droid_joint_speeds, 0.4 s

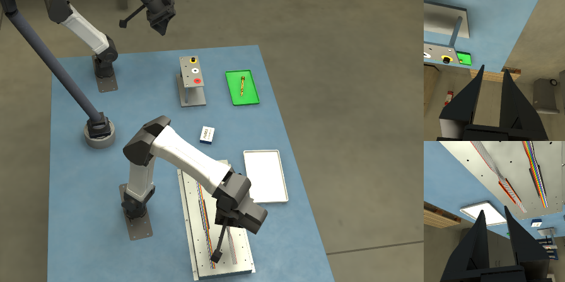R joints -46 6 96 82 61 -112, 298 -481 129, 29 39 -87, -89 45 -10, 28. L joints -4 -32 122 58 83 -11, 279 304 160, 54 -8 -84, 14 99 0, 28. Camera -22 -1095 1384, 22 57 -79, 96 -27 7

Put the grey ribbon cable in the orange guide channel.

done
